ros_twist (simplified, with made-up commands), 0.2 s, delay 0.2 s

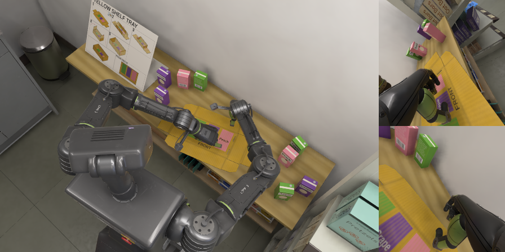R 618 -53 833, -12 -4 -99, 92 38 -12, 29, tips 16 17 107, 16 77 107, 6 44 75, -10 41 66, -22 39 60. L 452 -22 832, 24 8 -97, -17 98 4, 29, tips 16 -17 107, 16 -78 107, 6 -44 75, -10 -40 66, -21 -39 59. Base. Camera -95 -287 2116, 39 26 -88, 53 -85 -1

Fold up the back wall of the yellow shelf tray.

right_twist: {linear: {x: -0.001, y: -0.002, z: -0.023}, angular: {x: -0.11, y: 0.30, z: 0.00}}
right_gripper: {position: 0.029}
right_thumb: {thumb_x: 0.000, thumb_y: 0.000, thumb_z: 0.000}
right_index: {index_x: 0.000, index_y: 0.000, index_z: 0.000}
right_middle: {middle_x: 0.000, middle_y: 0.000, middle_z: 0.000}
right_ring: {ring_x: 0.000, ring_y: 0.000, ring_z: 0.000}
right_little: {little_x: 0.000, little_y: 0.000, little_z: 0.000}
left_twist: {linear: {x: -0.005, y: 0.003, z: -0.045}, angular: {x: 0.00, y: 0.00, z: 0.00}}
left_gripper: {position: 0.030}
left_thumb: {thumb_x: 0.000, thumb_y: 0.000, thumb_z: 0.000}
left_index: {index_x: 0.000, index_y: 0.000, index_z: 0.000}
left_middle: {middle_x: 0.000, middle_y: 0.000, middle_z: 0.000}
left_ring: {ring_x: 0.000, ring_y: 0.000, ring_z: 0.000}
left_little: {little_x: 0.000, little_y: 0.000, little_z: 0.000}
cmd_vel: {linear: {x: 0.000, y: 0.000}, angular: {z: 0.00}}
